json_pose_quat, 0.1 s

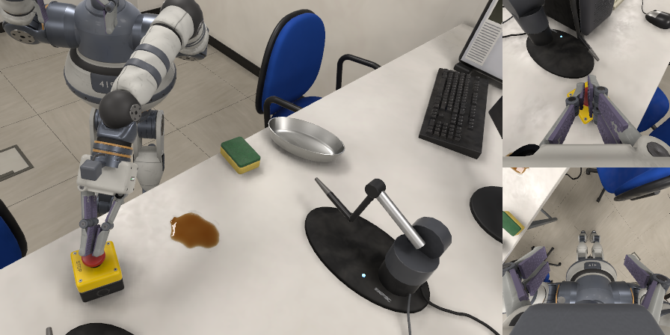R 280 35 309, 0 0 -100, 0 -100 0, 120. L 659 150 115, 72 -8 -69, -12 -99 0, 5. Camera 1037 357 707, -71 6 -70, -3 99 11
{"right": {"position": [0.280, 0.035, 0.309], "rotation": [0.000, -1.000, 0.000, 0.000], "gripper": 0.120}, "left": {"position": [0.659, 0.150, 0.115], "rotation": [0.023, 0.917, -0.053, 0.394], "gripper": 0.005}}

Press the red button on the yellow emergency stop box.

{"left": {"position": [0.658, 0.150, 0.114], "rotation": [0.023, 0.918, -0.053, 0.393]}}
